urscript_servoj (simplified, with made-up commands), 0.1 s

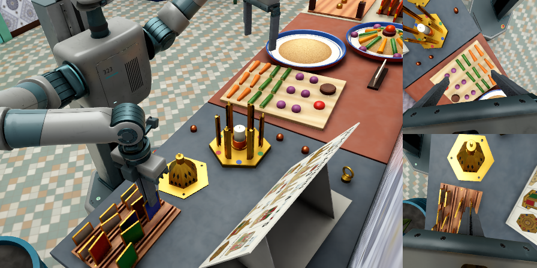R joints 129 45 -122 103 -65 82 -52, 579 -293 89, 0 0 -100, 98 18 0, 3. L joints 151 51 -124 105 -52 98 -64, 482 339 242, 0 0 -100, -94 34 1, 128. Torso joints 487. Base. Camera 1076 -572 794, -53 52 -67, 75 66 -8
right: servoj([2.2453, 0.7938, -2.1243, 1.8008, -1.1370, 1.4359, -0.9053])
right: rq_move(249)
left: servoj([2.6348, 0.8909, -2.1723, 1.8391, -0.9155, 1.7038, -1.1253])
left: rq_move(0)
set_torso([0.487])
set_base([0.000, 0.000, 0.0000])

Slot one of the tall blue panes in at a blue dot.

right: servoj([2.3249, 0.7524, -2.0927, 1.7196, -1.0494, 1.5358, -0.9396])
right: rq_move(254)
left: servoj([2.6356, 0.8908, -2.1720, 1.8379, -0.9149, 1.7050, -1.1260])
set_base([0.000, 0.000, 0.0001])
